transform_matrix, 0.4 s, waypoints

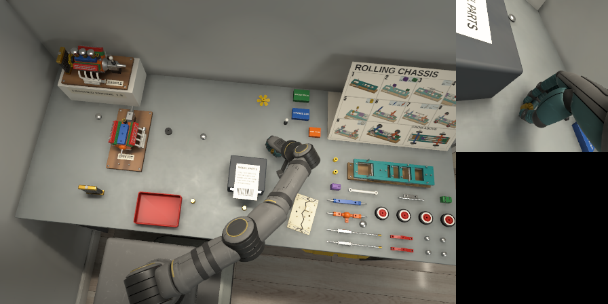R 528 -300 14, 0 0 -100, 75 66 0, 10, tips 13 28 104, 17 50 105, 3 50 105. Base. Camera 136 -186 1153, 31 3 -95, 11 -99 0
matrix: -0.661 0.750 0.001 0.528 0.750 0.661 0.002 -0.300 0.001 0.002 -1.000 0.014; gripper: 0.010; thumb: 0.013 0.028 0.104; index: 0.017 0.050 0.105; middle: 0.003 0.050 0.105
base: 0.000 0.000 0.000

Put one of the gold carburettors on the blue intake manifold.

matrix: -0.851 0.526 0.000 0.528 0.526 0.850 0.009 -0.166 0.005 0.008 -1.000 0.056; gripper: 0.000; thumb: 0.013 0.035 0.103; index: 0.017 0.046 0.104; middle: 0.004 0.048 0.104
